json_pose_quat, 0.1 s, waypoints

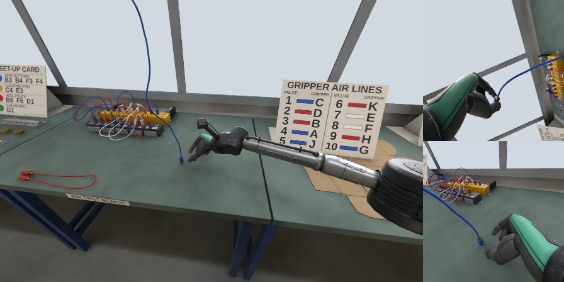R 635 51 52, 0 66 -75, 100 1 1, 21, tips 15 22 124, 15 72 126, 7 43 74, -10 40 66, -21 39 60. L 649 173 514, 61 72 -34, -76 64 0, 3, tips 16 -34 124, 16 -59 126, 7 -45 64, -10 -43 57, -22 -41 52. Base. Camera 191 -4 429, 81 -4 -58, -4 -100 1
{"right": {"position": [0.635, 0.051, 0.052], "rotation": [0.245, -0.656, -0.668, -0.251], "gripper": 0.021, "thumb": [0.015, 0.022, 0.124], "index": [0.015, 0.072, 0.126], "middle": [0.007, 0.043, 0.074], "ring": [-0.010, 0.040, 0.066], "little": [-0.021, 0.039, 0.060]}, "left": {"position": [0.649, 0.173, 0.514], "rotation": [0.523, -0.345, 0.741, 0.242], "gripper": 0.003, "thumb": [0.016, -0.034, 0.124], "index": [0.016, -0.059, 0.126], "middle": [0.007, -0.045, 0.064], "ring": [-0.010, -0.043, 0.057], "little": [-0.022, -0.041, 0.052]}, "base": [0.000, 0.000, 0.000]}

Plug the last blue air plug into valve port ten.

{"right": {"position": [0.636, 0.077, 0.039], "rotation": [0.251, -0.660, -0.662, -0.252], "middle": [0.007, 0.043, 0.073], "ring": [-0.010, 0.040, 0.065]}, "left": {"rotation": [0.521, -0.346, 0.742, 0.241], "gripper": 0.000, "thumb": [0.016, -0.042, 0.122], "index": [0.017, -0.051, 0.123], "middle": [0.007, -0.045, 0.063], "little": [-0.021, -0.041, 0.051]}, "base": [0.000, -0.001, 0.000]}
